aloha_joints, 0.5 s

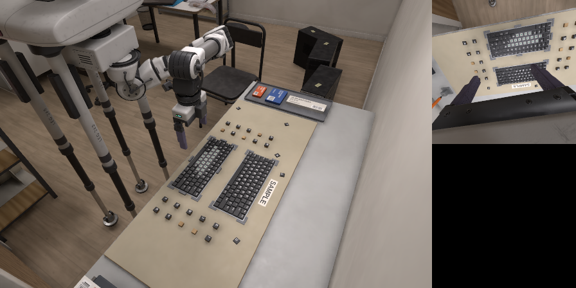R joints -41 106 65 119 63 103 98, 585 -139 262, 0 0 -100, 3 100 0, 110. Torso joints 617. Base. Camera 921 -640 807, -33 62 -71, 91 42 -5
[-0.723, 1.849, 1.136, 2.075, 1.104, 1.796, 1.705, 1.00, 0.617, 0.000, 0.000, 0.000]

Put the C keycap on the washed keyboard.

[-0.782, 1.777, 1.360, 1.936, 1.306, 1.686, 2.020, 1.00, 0.618, 0.000, 0.000, 0.000]
